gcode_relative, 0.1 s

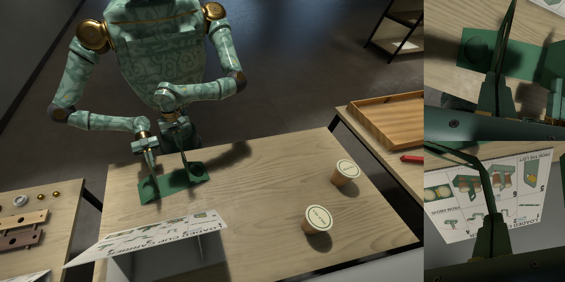R 417 -191 130, 97 1 -25, -1 100 -2, 1. L 406 -58 198, 34 0 -94, 1 -100 1, 1. Base. Camera 929 -120 826, -60 23 -77, 38 93 -1

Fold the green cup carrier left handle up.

T1 G91 G1 X0.3 Y4.9 Z-0.1 A0.0 B0.0 C0.0 S0.0
T2 G91 G1 X0.2 Y-4.4 Z0.5 A0.0 B0.0 C0.0 S0.0
